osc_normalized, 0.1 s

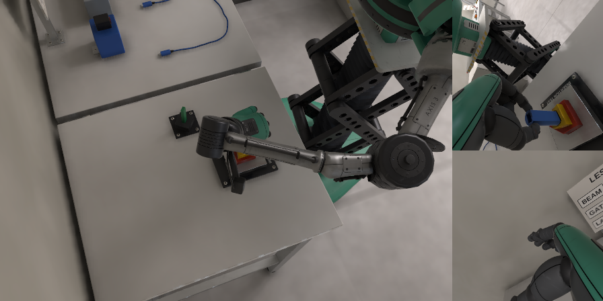R 511 -104 452, 23 95 -20, 97 -24 -1, 96, tips 15 -12 123, 21 106 124, 4 106 125, -13 107 122, -28 104 102. L 426 249 115, 6 -36 -93, 98 19 -2, 9, tips 15 -30 124, 15 -63 125, 7 -45 62, -10 -43 56, -22 -41 51. Base. Camera 582 640 929, -12 -41 -91, -98 19 4

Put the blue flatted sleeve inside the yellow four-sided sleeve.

[0.000, 0.000, 0.000, 0.000, 0.000, 0.000, -1.00, 0.000, 0.000, 0.000, 0.000, 0.000, 0.000, 0.000, 0.000, 0.000, 0.000, 0.000, 0.000, 0.000, 0.000, 0.000, 0.000, -0.001, -0.013, 0.000, 0.000, 0.000, 1.00, 0.000, 0.000, 0.000, 0.000, 0.000, 0.000, 0.000, 0.000, 0.000, 0.000, 0.000, 0.000, 0.000, 0.000, 0.000, 0.000, 0.000, 0.000]
